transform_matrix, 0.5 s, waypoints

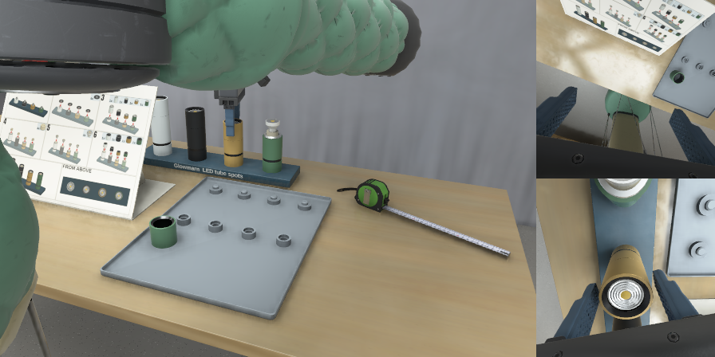R 947 -130 128, 0 0 -100, -100 -4 0, 64. L 618 175 481, 0 0 -100, 0 -100 0, 110. Camera -150 -400 511, 89 14 -43, 16 -99 1
right matrix: 0.042 -0.999 -0.002 0.947 -0.999 -0.042 0.002 -0.130 -0.002 0.002 -1.000 0.128; gripper: 0.064
left matrix: 1.000 0.001 -0.002 0.618 0.001 -1.000 0.000 0.175 -0.002 0.000 -1.000 0.481; gripper: 0.110

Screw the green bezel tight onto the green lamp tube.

right matrix: 0.131 -0.991 -0.003 0.926 -0.991 -0.131 0.001 -0.123 -0.001 0.002 -1.000 0.188
left matrix: 1.000 0.001 -0.003 0.618 0.001 -1.000 0.002 0.174 -0.003 -0.002 -1.000 0.481
